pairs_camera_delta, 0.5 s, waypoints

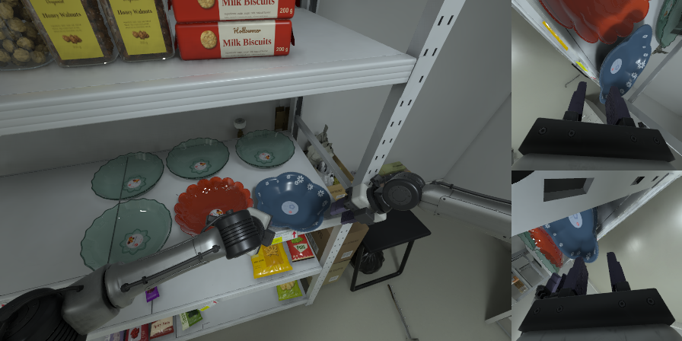R 234 117 647, -56 42 72, 75 63 22, 33. L 15 151 606, 28 18 94, 38 -92 6, 33. Base. Camera 635, 0 -72 -69

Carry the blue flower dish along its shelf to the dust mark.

R: position x=-29 y=+23 z=+42 rotation rx=+0.5 ry=+0.0 rz=+5.5 | L: position x=+29 y=+6 z=+64 rotation rx=+3.1 ry=-1.6 rz=-5.4 | base forward=+0 left=+0 turn_left=+0.0
